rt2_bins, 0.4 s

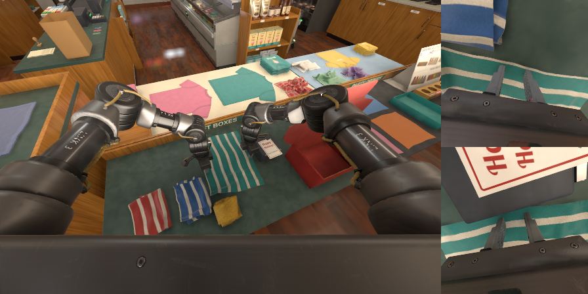R 567 -155 823, 3 -8 -100, -94 -34 0, 36. L 482 77 823, 2 -5 -100, 94 34 0, 36. Base. Head 0 54. Camera 123 0 1505, 58 0 -81, 0 -100 0

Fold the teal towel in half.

0 128 128 125 128 128 128 172 128 128 126 128 128 128 172 128 128 128 128 128
